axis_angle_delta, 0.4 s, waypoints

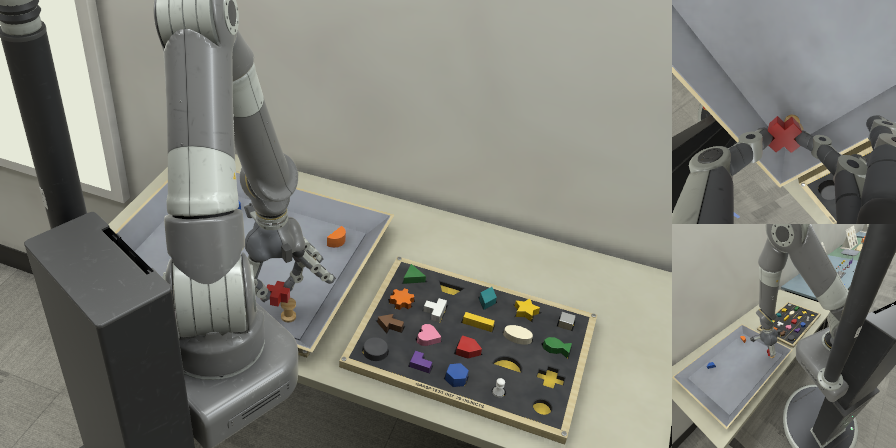R 341 219 902, 3 0 -100, 98 -19 3, 31, tips 0 -28 176, 30 111 167, 0 26 178, -30 106 172. Base. Camera -369 -734 2042, 52 57 -64, 75 -66 2

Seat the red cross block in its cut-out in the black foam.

position: 6.3 -9.7 0.1; rotation: -0.12 -0.14 -0.98 1.8; gripper: 1.6; thumb: 0.0 0.4 -0.1; index: 0.0 -1.1 0.7; middle: 0.0 -0.7 -0.2; ring: 0.0 0.6 -0.4
base: 0.0 0.0 0.0
